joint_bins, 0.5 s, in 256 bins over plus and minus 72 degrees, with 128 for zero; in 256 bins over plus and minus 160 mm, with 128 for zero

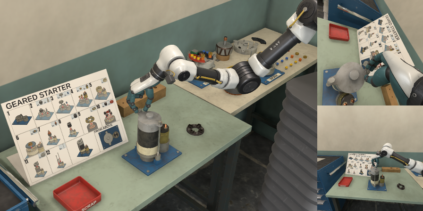R joints 24 21 90 7 -80 21, 550 -400 205, 0 0 -100, 92 -40 0, 18, tips 15 31 125, 24 63 126, 6 63 125, -10 40 66, -22 39 60. Torso joints 449. Base. Camera 1197 760 1107, -44 -71 -56, -86 50 5

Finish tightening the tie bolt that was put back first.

130 130 132 132 123 124 48 128 128 128 128 128 128 128 128 128 128 128 128 128 128 128 128 128 128 128
